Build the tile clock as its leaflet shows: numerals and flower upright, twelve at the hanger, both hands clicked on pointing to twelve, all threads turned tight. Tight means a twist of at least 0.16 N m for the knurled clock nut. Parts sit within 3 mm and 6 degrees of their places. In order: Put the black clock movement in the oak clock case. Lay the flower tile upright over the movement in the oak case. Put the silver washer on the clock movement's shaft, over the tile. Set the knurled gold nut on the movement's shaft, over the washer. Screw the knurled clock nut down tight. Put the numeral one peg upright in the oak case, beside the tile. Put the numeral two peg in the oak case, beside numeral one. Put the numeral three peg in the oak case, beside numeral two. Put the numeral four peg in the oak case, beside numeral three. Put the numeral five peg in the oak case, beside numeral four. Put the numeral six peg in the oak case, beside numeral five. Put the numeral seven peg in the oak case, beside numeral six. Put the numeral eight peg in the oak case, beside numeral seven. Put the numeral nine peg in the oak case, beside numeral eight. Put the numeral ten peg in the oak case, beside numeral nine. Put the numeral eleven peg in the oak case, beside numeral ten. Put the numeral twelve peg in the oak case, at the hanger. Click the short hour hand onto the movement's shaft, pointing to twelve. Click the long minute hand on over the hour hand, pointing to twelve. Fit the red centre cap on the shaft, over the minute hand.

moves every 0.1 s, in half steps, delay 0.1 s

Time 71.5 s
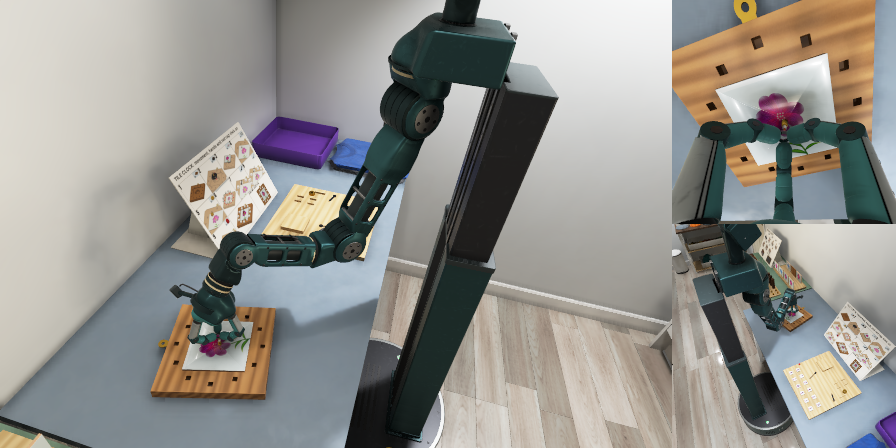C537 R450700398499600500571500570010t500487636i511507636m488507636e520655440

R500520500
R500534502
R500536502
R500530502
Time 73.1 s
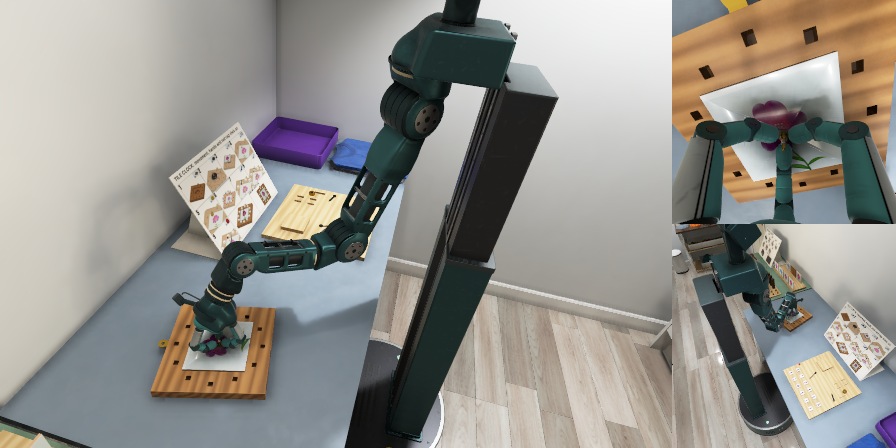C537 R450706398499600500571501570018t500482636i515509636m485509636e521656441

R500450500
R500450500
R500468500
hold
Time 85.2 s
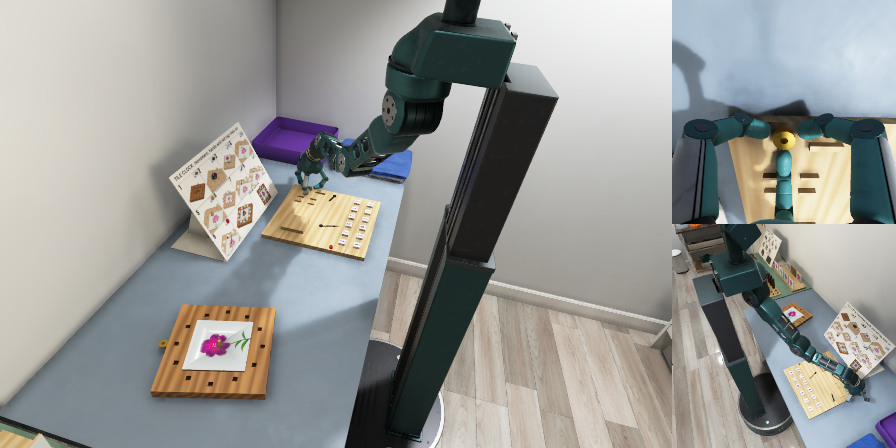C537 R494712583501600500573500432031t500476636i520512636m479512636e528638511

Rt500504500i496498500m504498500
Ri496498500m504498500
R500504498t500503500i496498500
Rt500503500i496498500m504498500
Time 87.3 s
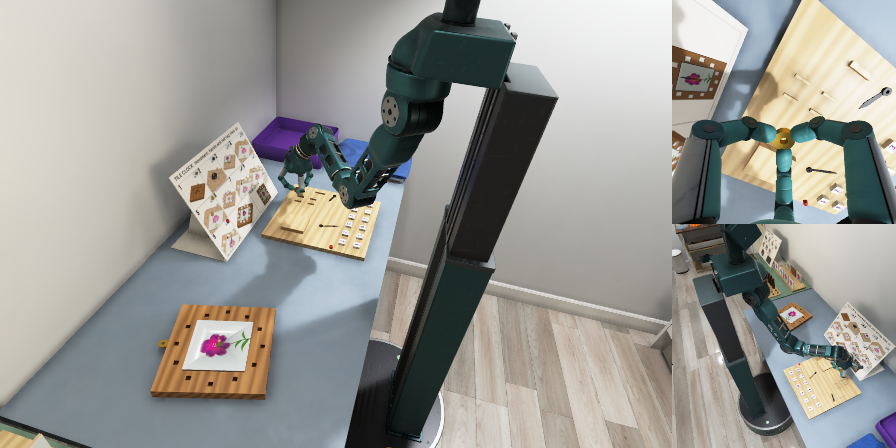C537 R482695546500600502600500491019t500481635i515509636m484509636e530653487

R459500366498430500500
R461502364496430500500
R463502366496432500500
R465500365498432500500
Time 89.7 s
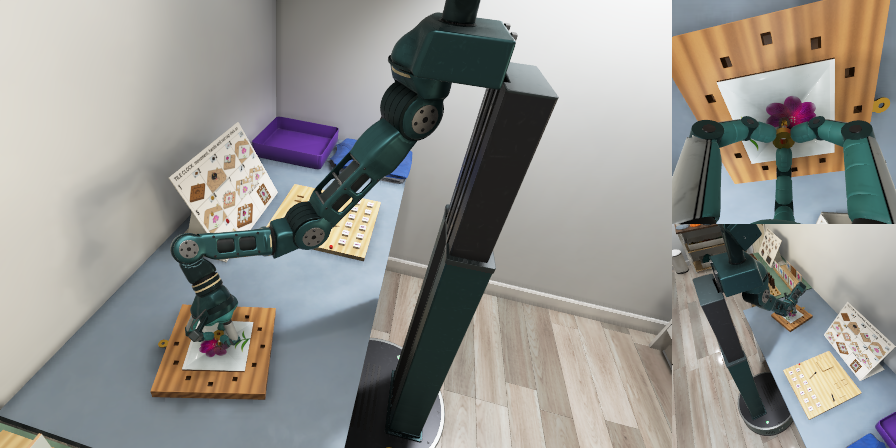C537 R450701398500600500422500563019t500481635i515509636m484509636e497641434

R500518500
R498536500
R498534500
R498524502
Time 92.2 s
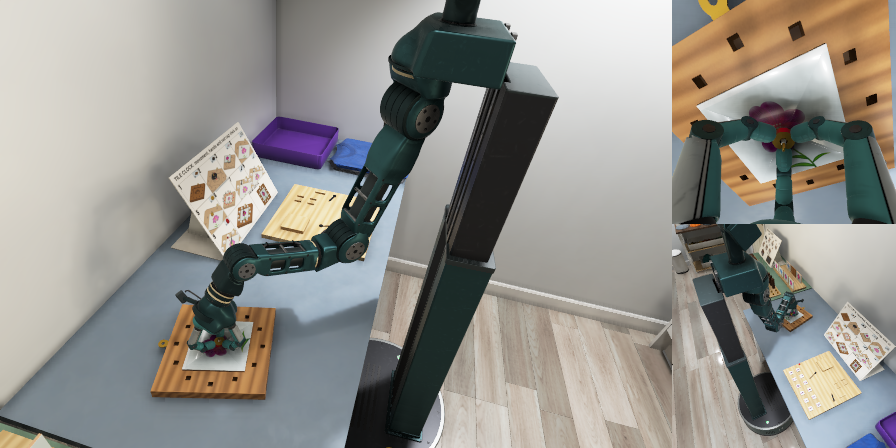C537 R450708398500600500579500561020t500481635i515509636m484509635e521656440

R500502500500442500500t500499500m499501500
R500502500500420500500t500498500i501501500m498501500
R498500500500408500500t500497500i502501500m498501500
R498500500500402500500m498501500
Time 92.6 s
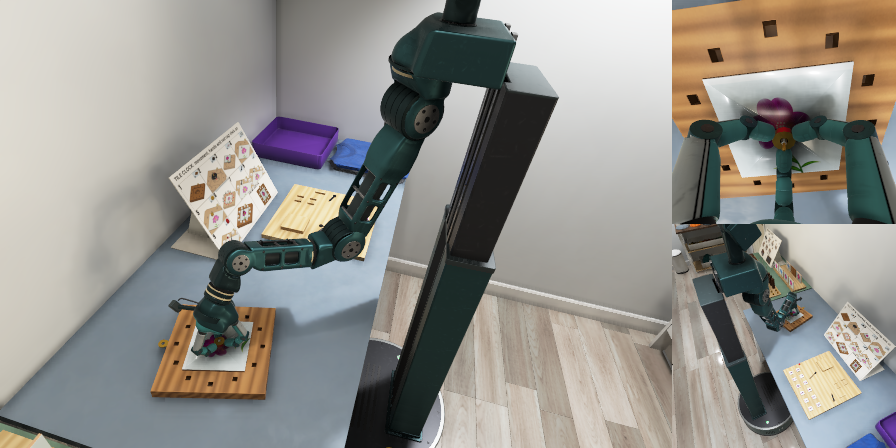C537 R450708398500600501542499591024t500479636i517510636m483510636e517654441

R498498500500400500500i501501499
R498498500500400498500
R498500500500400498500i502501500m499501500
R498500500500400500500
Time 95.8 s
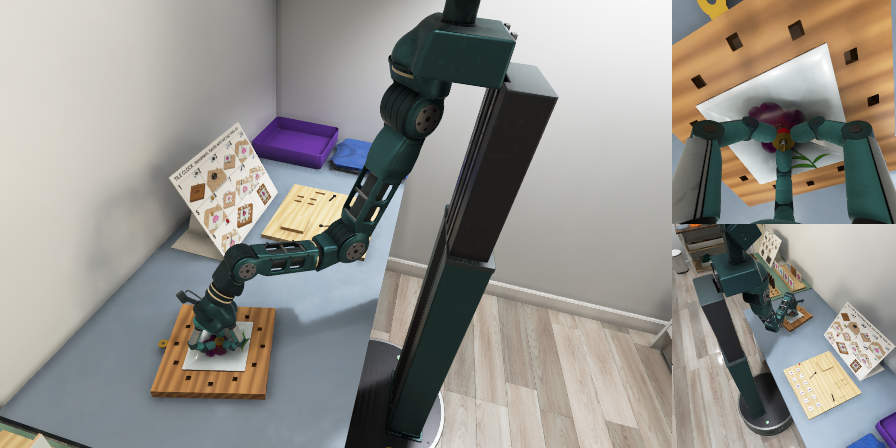C537 R450708398500600500579501561019t500482636i515509636m485509636e522656441

R500498498502494500500t500500499i499500500m501500500
R500498498502470500500t500499500i501500500m499500500
R500500500502442500500t500498499i501501499m499501499
R498500500502418500500t500498500i501501499m498501499
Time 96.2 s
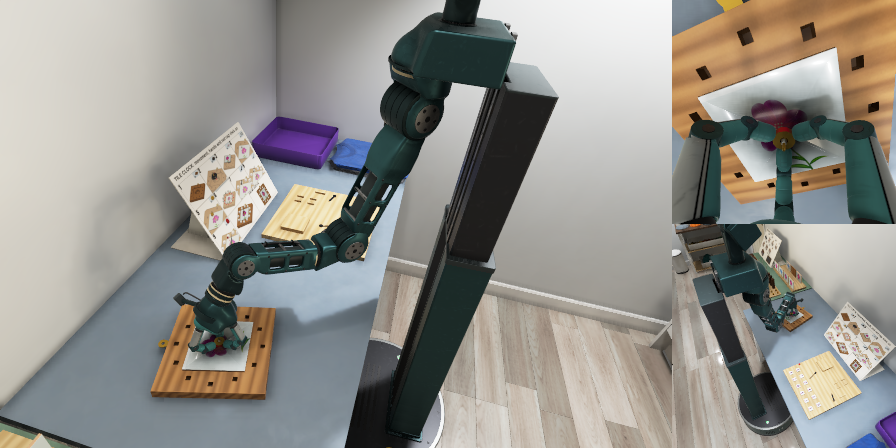C537 R450708398499600500564500577022t500480636i517510637m484509636e520656441

R498500500502406498500t500497500i502501499m497502500
R500500500500402498500
R500500500500400500500i502501500
R498500502500400500500
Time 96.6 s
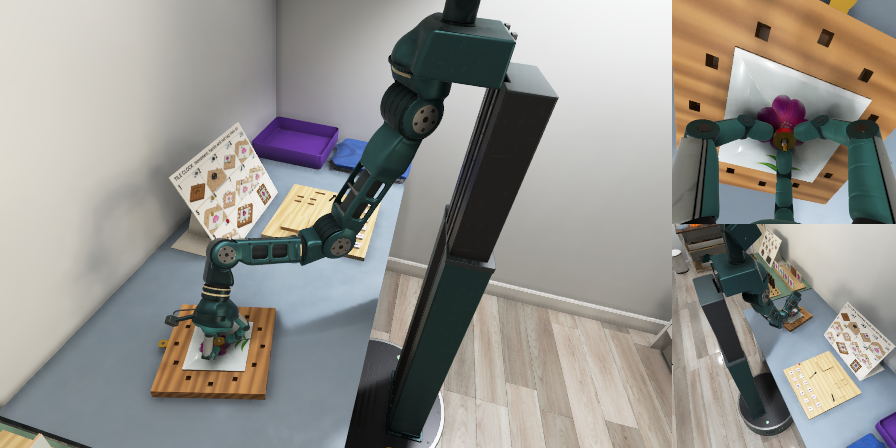C537 R450708398499600501496499600028t500477635i519511636m481511636e511651440

R498500502500400498500t500500501
R500500500500400498500
R500500498500402498500t500500501
R500498498500414500500m499500500
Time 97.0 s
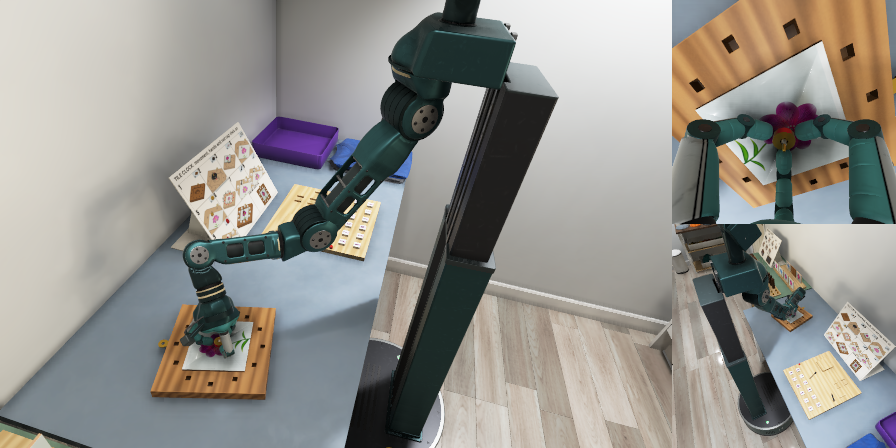C537 R450708398499600500429500570029t500477637i520511636m481511636e498643435

R500498500500430500500
R500500500500460498500
R500498500
R500500500500498500500
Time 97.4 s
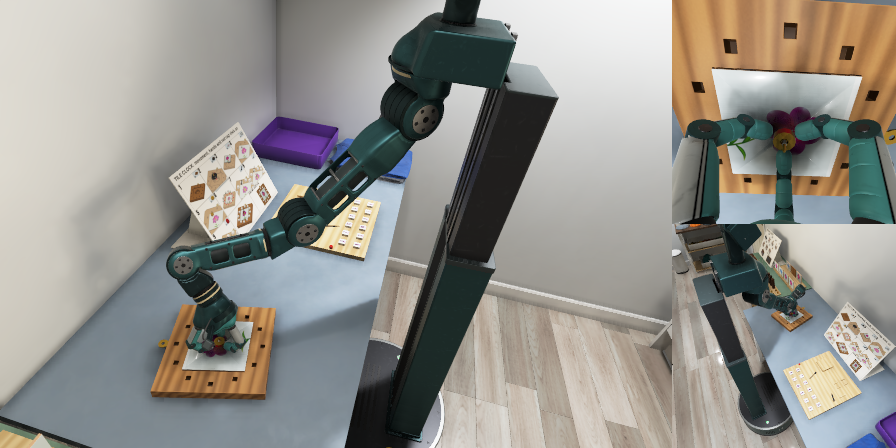C537 R450708398500600499410500543029t500477637i520511636m480512636e493637432

hold
R500500500
Rt500503500i498499501m502499501
Rt500505500i496498501m504498501
Rt500505500m504498500
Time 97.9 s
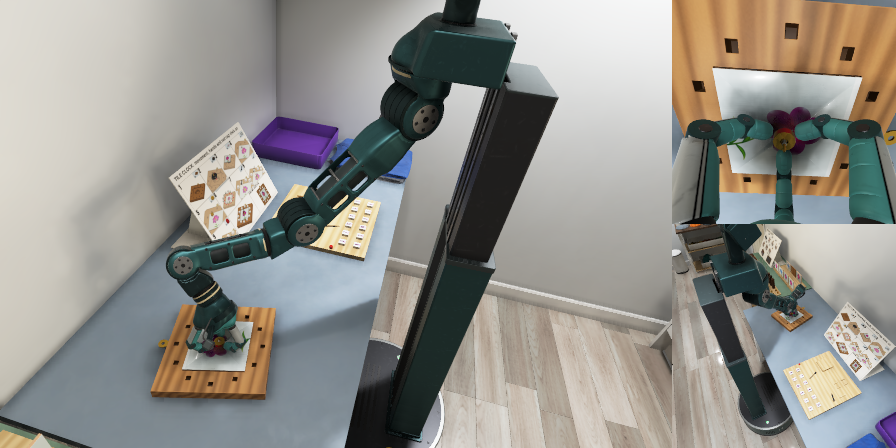C537 R450708398500600499410500543027t500479637i519511637m481511637e493637432

Rt500504500i495497500m505497500
R498500500500506500500t500499499i495497499m501500499
R498500500500530500500t500501498i497498497m503498497
R500500502500558500500t500504496i494497495m507496495
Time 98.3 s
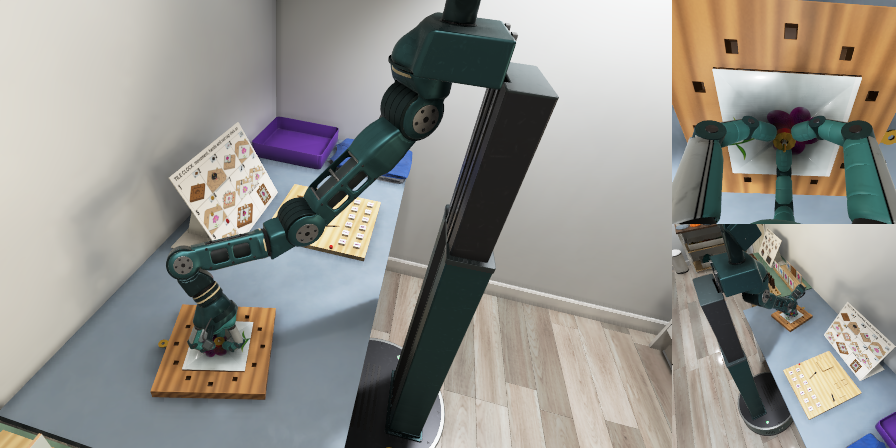C537 R450708398500600499412500547021t500481637i515509637m483510637e495639432

R500500502500580500500t500506497i494496495m508495495
R500500502500594500500i493496495m508495495
R502498502500598502500t500505497
R502498502500600502500m508495494
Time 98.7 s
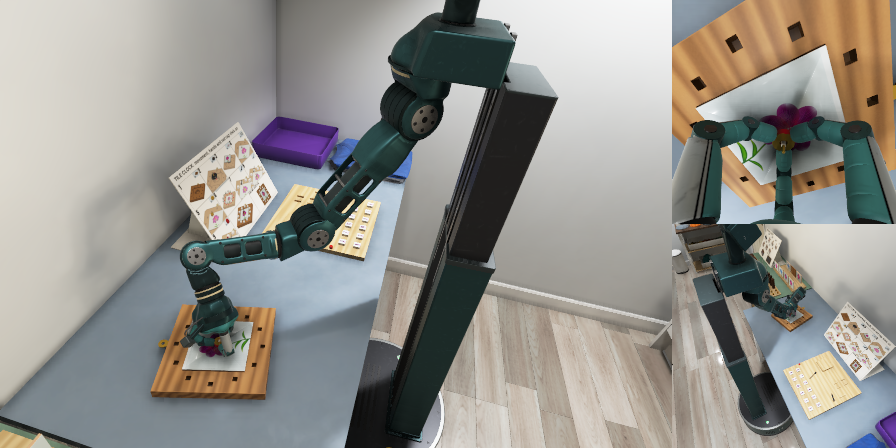C537 R450708398500600500456500590019t500482636i515508636m484509636e505648438

R502500502500600500500
R502500502500600500500
R502498502500600502500
R502498500500598502500
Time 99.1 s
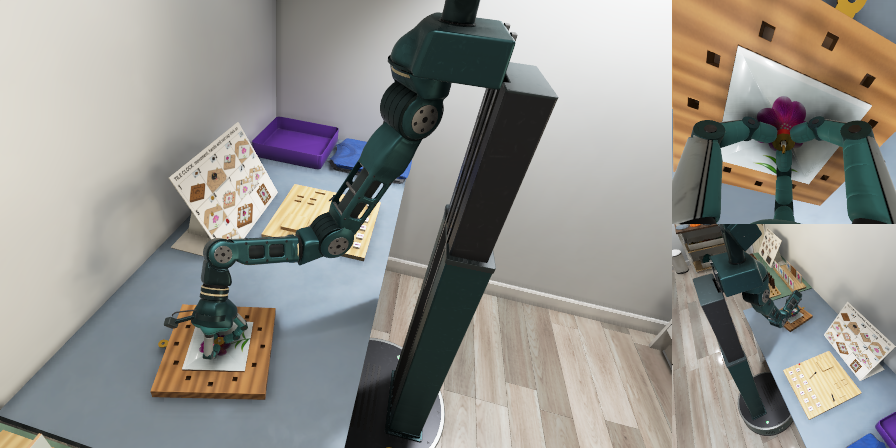C537 R450708398501600501529499596019t500482635i515508636m484509636e516654441

R502498500500586502500
R502498500500570502500
R502498498500542502500
hold
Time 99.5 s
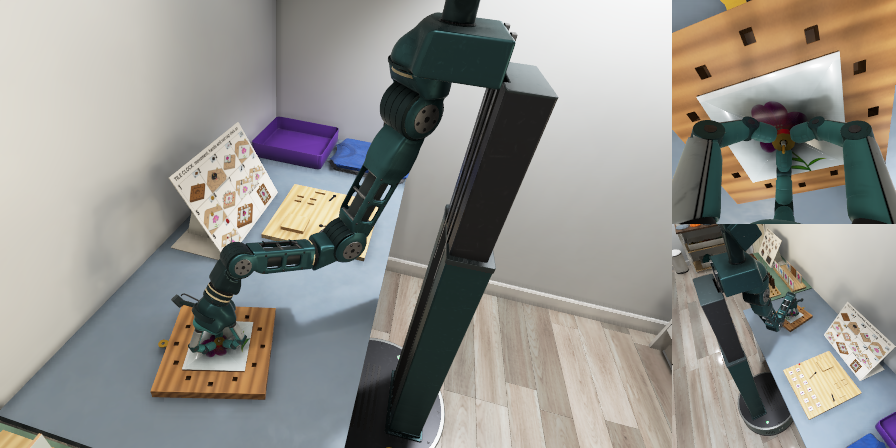C537 R450708398501600500577499563019t500482635i515508636m484509636e521656440

R500498498500502502500
hold
hold
Rt500503498i495497496m506496496
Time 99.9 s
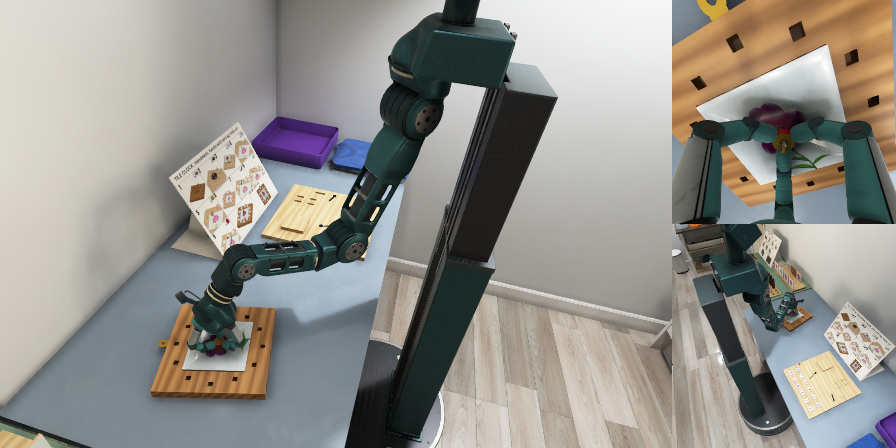C537 R450708398500600500579500561019t500482635i515508636m484509636e522656440

R502498500500494500500t500501500i498499499m502498499
R502498500500470500500t500499500i501500500m499500500
R502498500502442500500t500499500
R502500500502420500500t500498499i501501499m498501499
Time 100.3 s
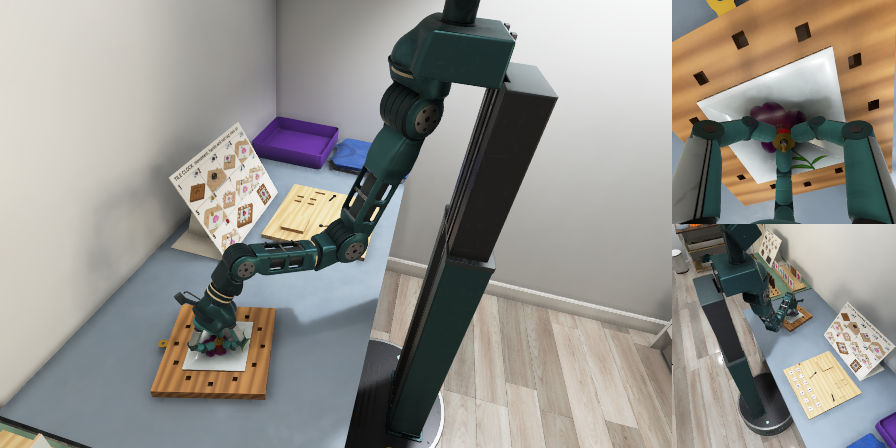C537 R450708398500600500569500573022t500481636i516509636m483510636e520655441

R500500500500406500500t500498499i502501499
R498500500498402500500t500497499i502501499m497502500
R496500500500402500500t500498500
R498500500500400500500m499501500
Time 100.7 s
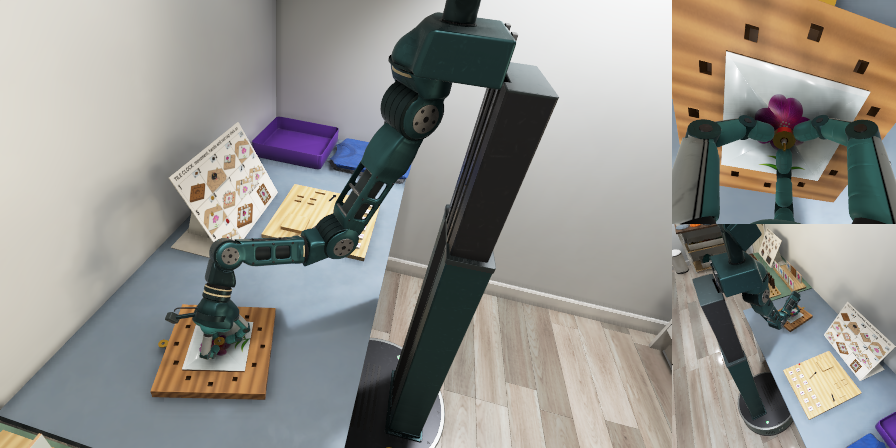C537 R450708398499600500506500600027t500478635i518511636m481511636e511651440

R498498500500400498500t500500501i501501501
R498498500500400498500t500500501m500500501
R498500500500404500500
R500500500500414500500
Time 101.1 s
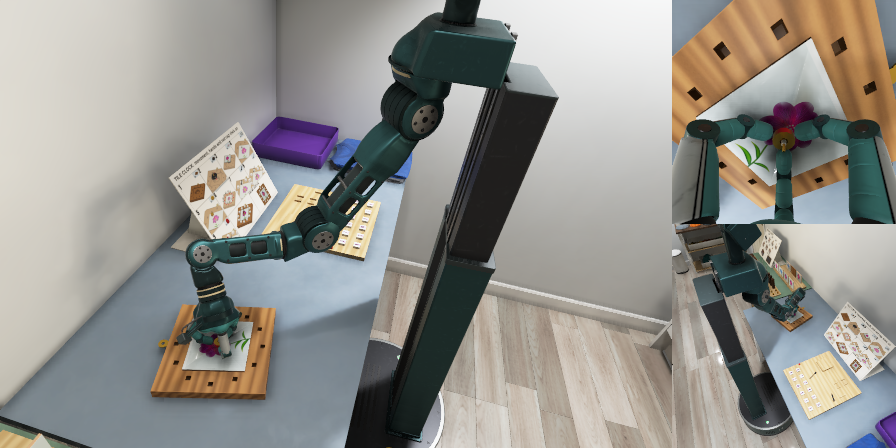C537 R450708398499600500435500576029t500477636i519511636m480511636e499643435

R502498498500430498500t500499500
R500498498500460498500
R500500500500486500500
hold
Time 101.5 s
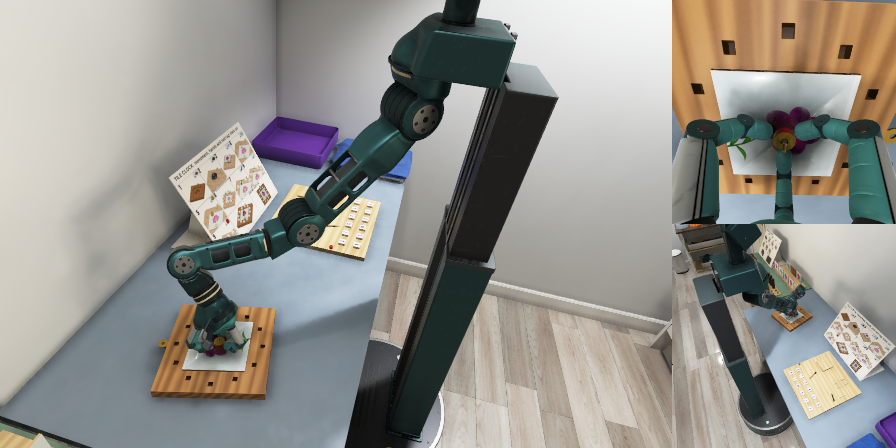C537 R450708398500600499410500543029t500477636i519511636m480511637e494637432

hold
Rt500503500i498499500m503498500
Rt500505500i496498500m505497500
Ri496497500
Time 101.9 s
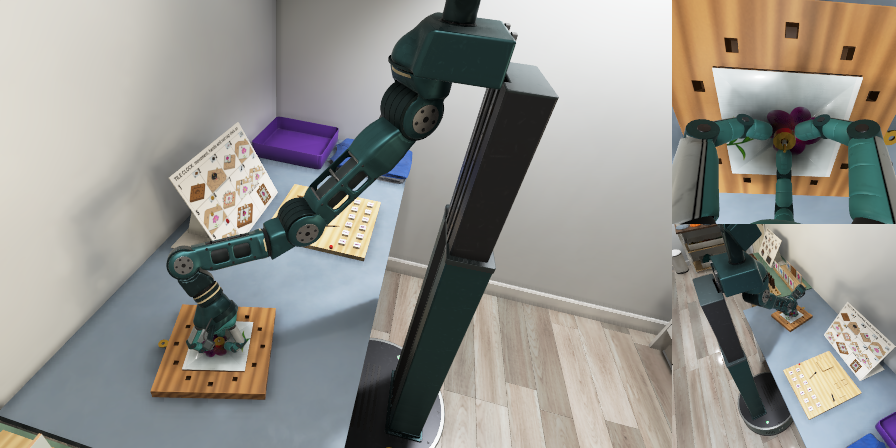C537 R450708398500600499410500543026t500478636i519511636m482511637e494638432

R498500500502506500500t500504500i496497500
R500500500500530500500t500503500i500500499m500500499
R500500500500556500500t500500499i498499498m503498498
R500500500500580500500t500502497i495497496m507496495
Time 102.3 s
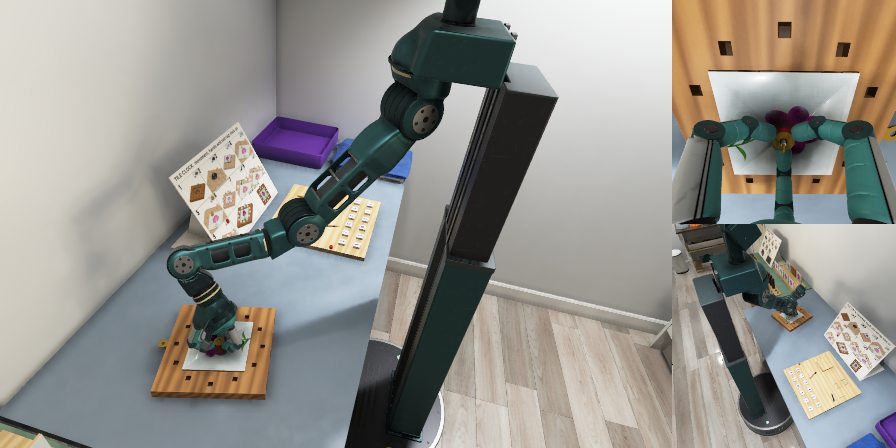C537 R450708398500600500417500556021t500482637i517510637m483510637e496641434

R498500500500594500500t500504496i491495494m510494493
R500500500500598502500t500505497i492495495
R500498500500598502500m509495495
R500498498498600500500i493496496
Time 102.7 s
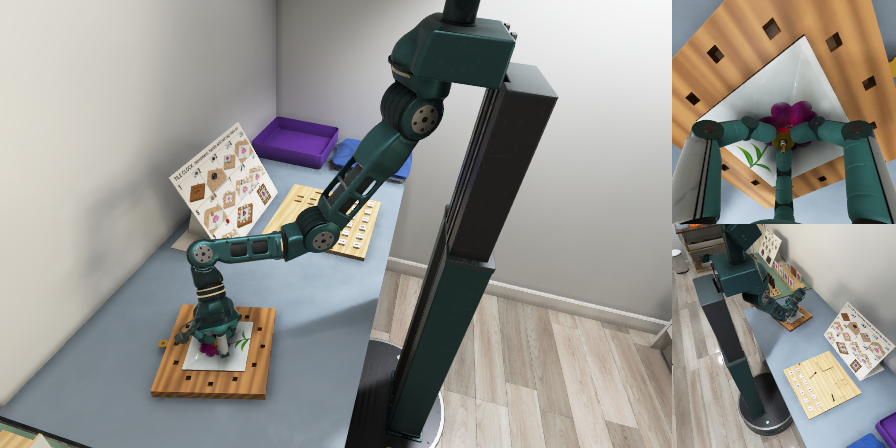C537 R450708398500600501473499596019t500481635i515509635m485509636e508650439

R500498498498600500500
R500498500500600502500
R500500500500596502500
R500500498500586502500
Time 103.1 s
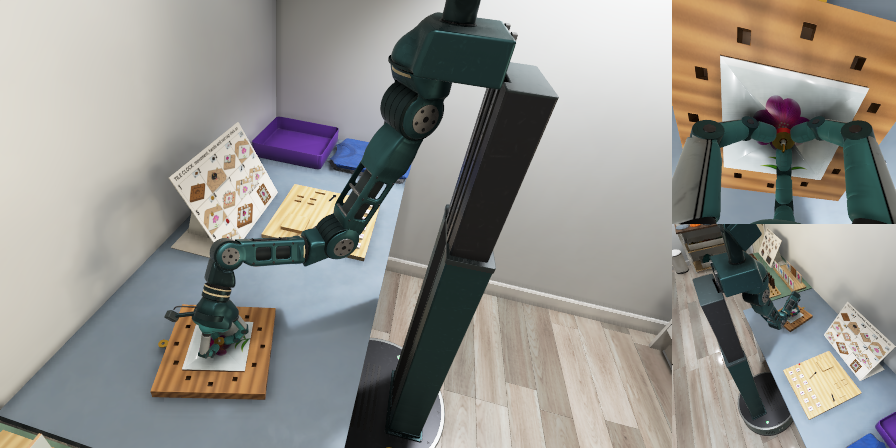C537 R450708398500600500547499588019t500482636i515509636m485509636e519655441

R500498498500572500500
R498498498500542500500
hold
hold
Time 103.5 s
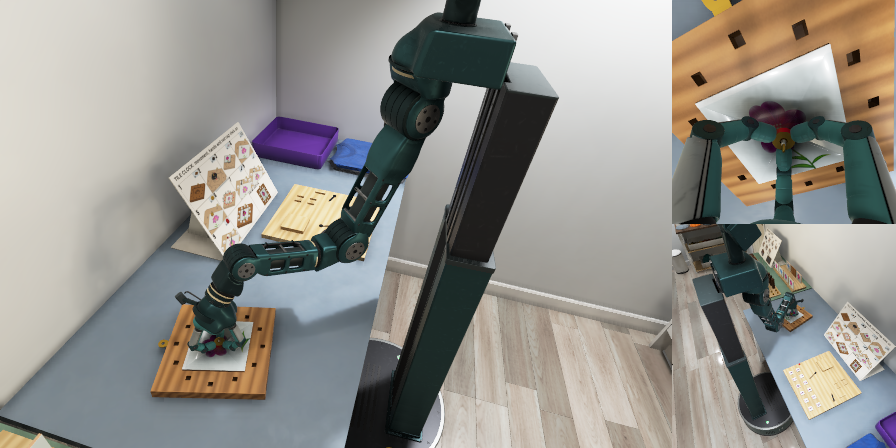C537 R450708398500600500579500561019t500482635i515509636m485509637e522656440

hold
Rt500502499i496498498m504497498
R500498500500494500500t500500499i499500500m501500500
R500500500500470500500t500499500i501500500m499500500
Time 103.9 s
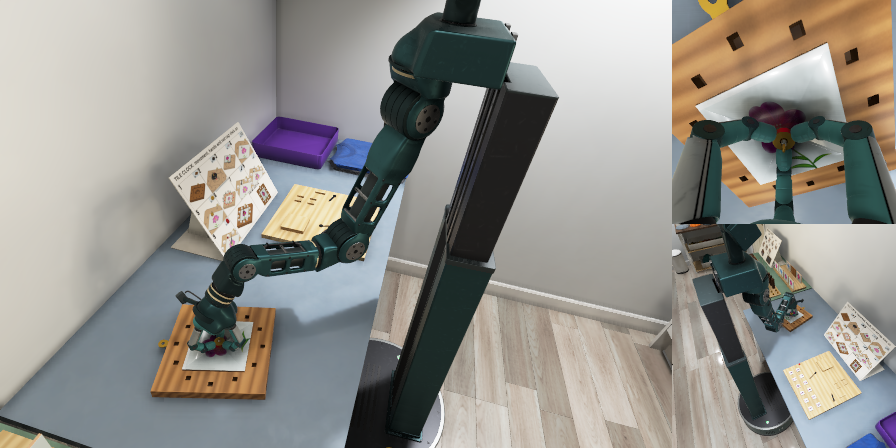C537 R450708398499600500578500562020t500481636i516509637m484509637e522656441

R500500500500442498500t500498499i501501499m499501499
R500500500500420498500t500498500i501501499m498501499
R500502500500406500500t500497500i502501499m498501499
R500502500500402500500i502501499m498501500
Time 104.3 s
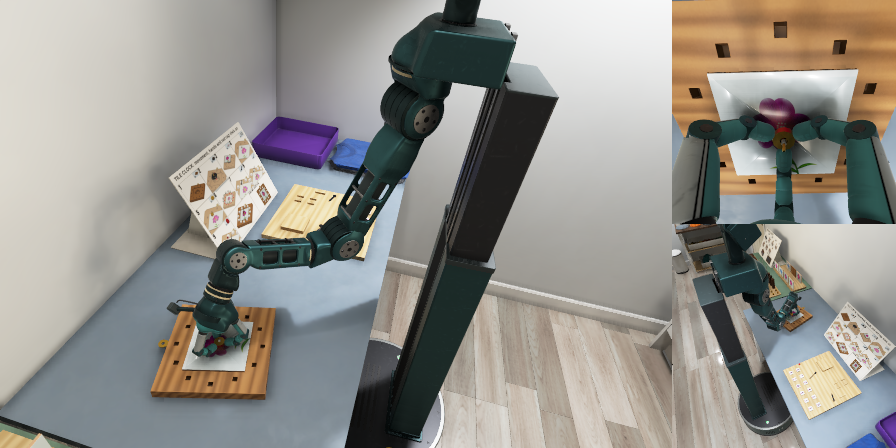C537 R450708398499600501533500594025t500479635i518510636m482510636e517654441

R498500500500400500500i502501500m498501500
R498498500500400498500m498501500
R500500500500400498500t500500501i501501501
R500500500500400500500
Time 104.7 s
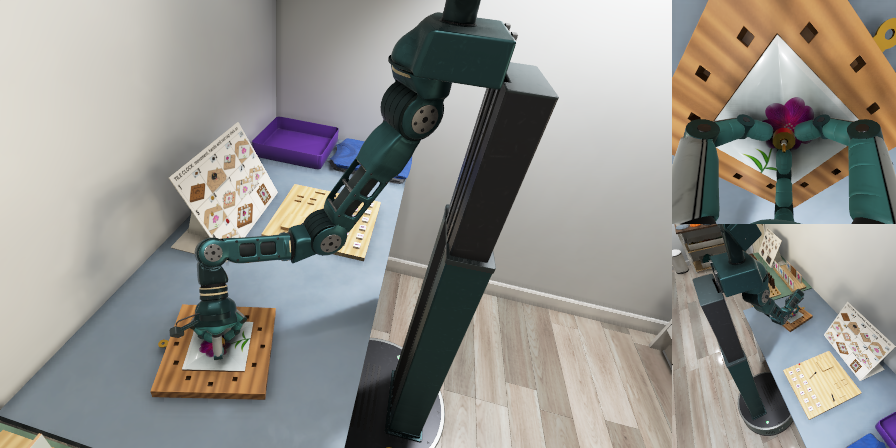C537 R450708398499600500459500591029t500477636i519511636m480512636e505648438

R500500500500404500500t500500501
R500498500500414498500
R500498498500430498500
R500498500500460500500
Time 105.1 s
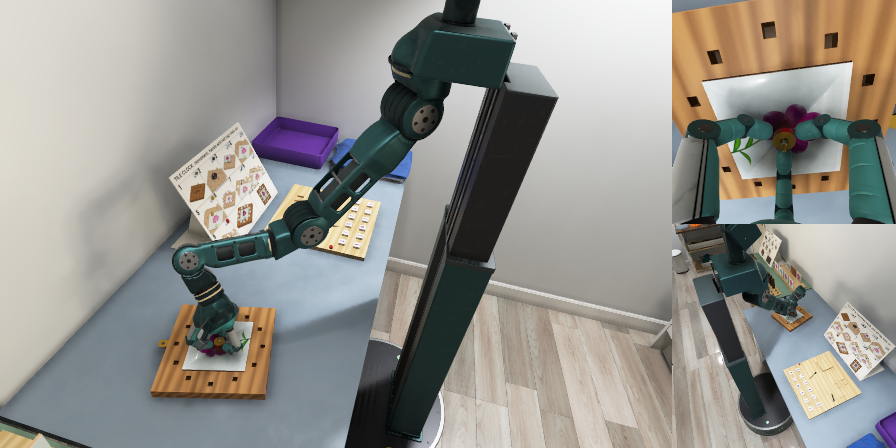C537 R450708398500600499412500548029t500477637i520511636m480512636e495639432

R500500500502486500500
R500500500
hold
Rt500503500i498499500m502499500
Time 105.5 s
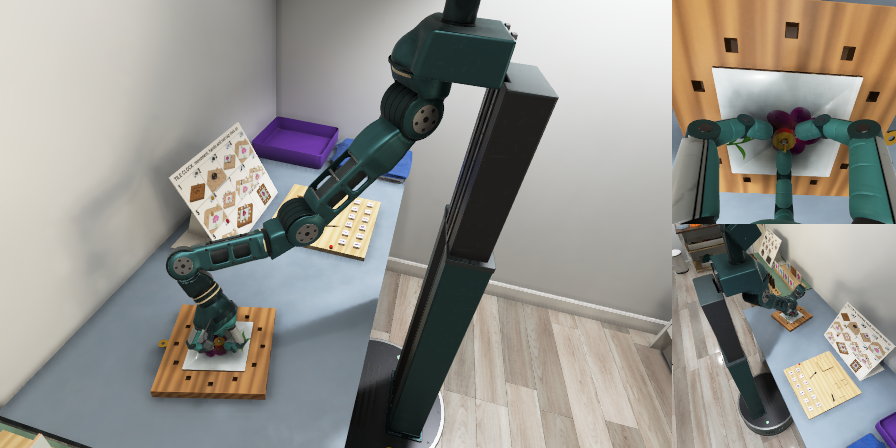C537 R450708398500600500409500542029t500477637i520511636m480512636e493637431

Rt500505500i496498500m504498500
Rt500505500i496498500m504498500
Rt500504500i496498500m504498500
R500500500500506500500t500499500i499500500m504498500
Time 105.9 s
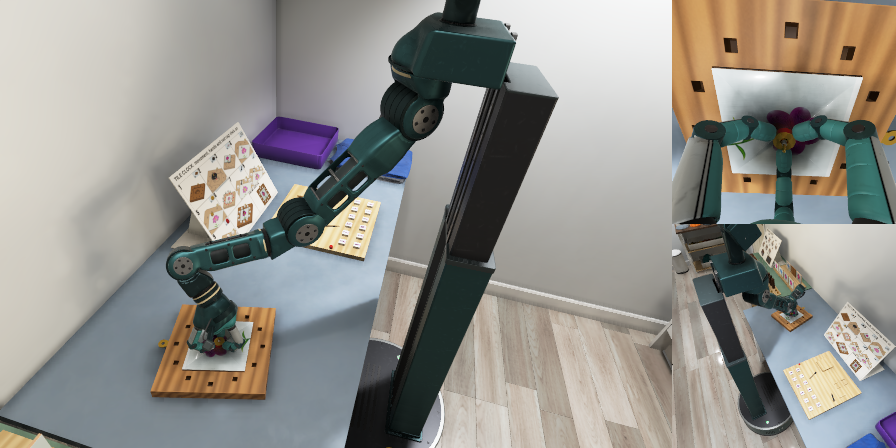C537 R450708398500600500410500543021t500482637i517510637m483510637e493637431

R498500500500530500500t500500499i498499499m502499499
R498502500500558500500t500503497i495497496m505497496
R500502502500580500500t500505497i494496496
R502500500500592502500m505497496
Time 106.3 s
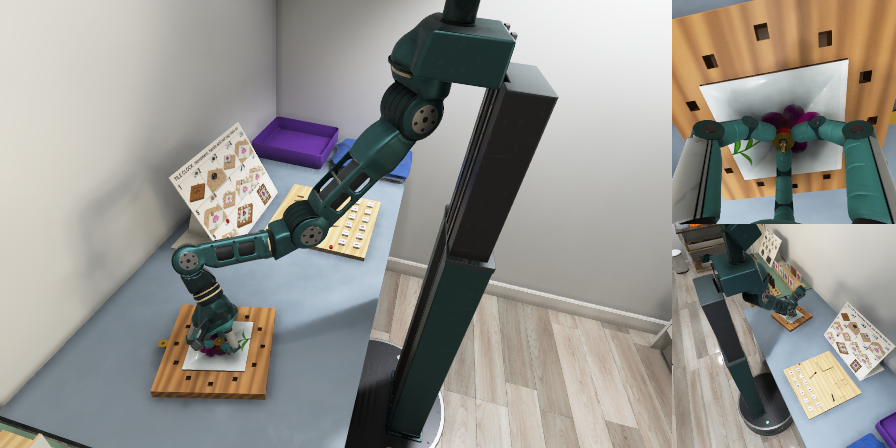C537 R450708398500600500433500574020t500481636i515509636m484509636e499643435

R502500500498598502500t500505497m506497496
R502500500498600500500t500505497i494496496m507496496
R502498500500600500500t500506496i493495495m507495495
R502500500500600502500
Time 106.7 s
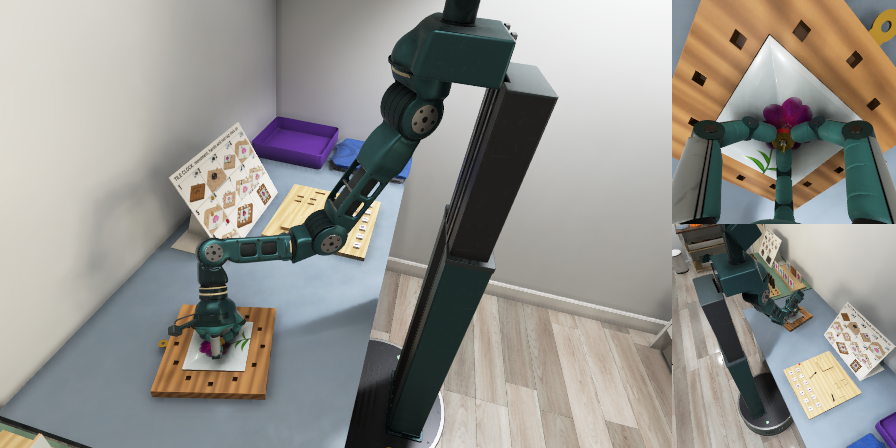C537 R450708398500600501502499600019t500482636i515509636m485509636e511652440

R502500500500598502500t500506497
R502498500500596502500t500505497
R500498498500586502500
R500498498500572502500
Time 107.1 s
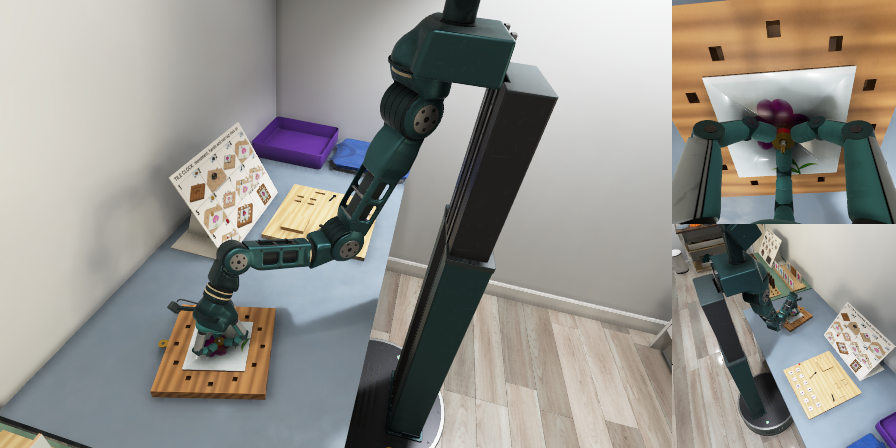C537 R450708398501600500566499575019t500482636i515509636m485509635e520655441

R500498498500542502500
hold
hold
hold
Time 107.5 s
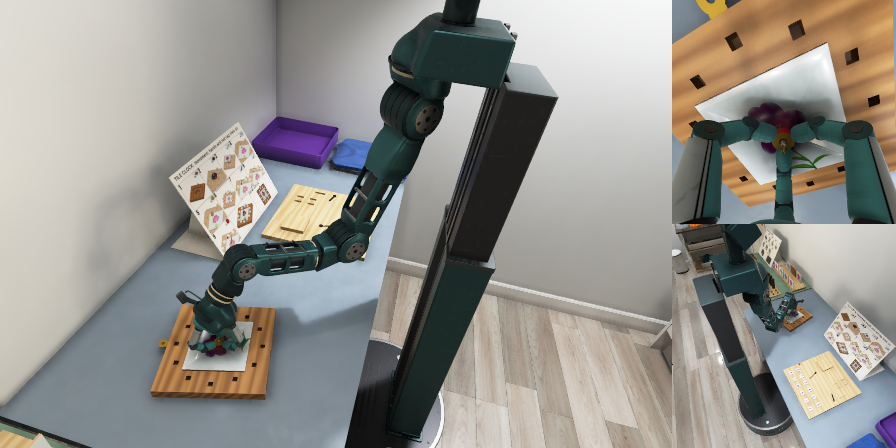C537 R450708398500600500579500561019t500482636i515509636m485509635e522656441

Rt500503498i496497498m503498498
R500498498502494500500t500499500i499500500m501500500
R500498498502470500500i501500500m499500500
R500500498502442500500t500498500i501501500m499501500
R500500500502420500500i501501499m498501499
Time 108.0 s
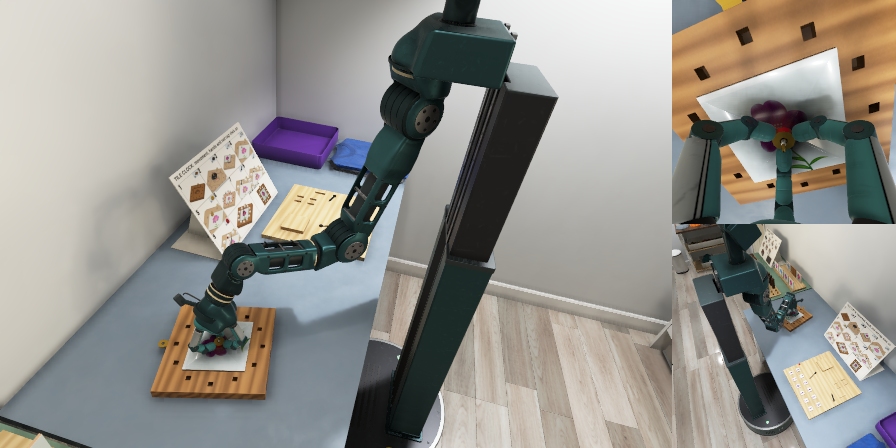C537 R450708398500600500564500577023t500480636i517510637m484509636e520655441

R498500500500406500500t500497500i502501499m497501500
R498500500500400500500i502501499
R498500500500400500500
R498500502500400498500i501501500m499501500
